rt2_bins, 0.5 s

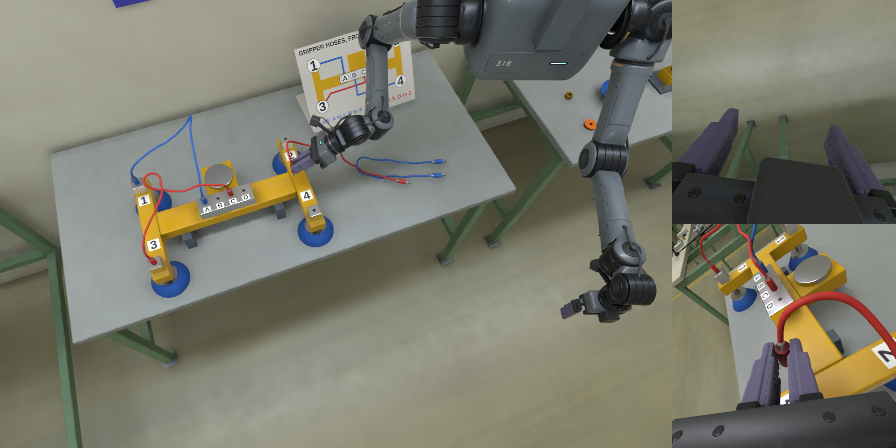R 186 -598 220, 23 -82 -52, -96 -9 -28, 14. L 617 177 179, 0 0 -100, 0 -100 0, 94. Base. Camera 911 -497 1335, -43 1 -90, 1 100 1

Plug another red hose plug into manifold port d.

0 151 60 115 114 178 147 255 128 128 128 128 128 128 0 128 128 128
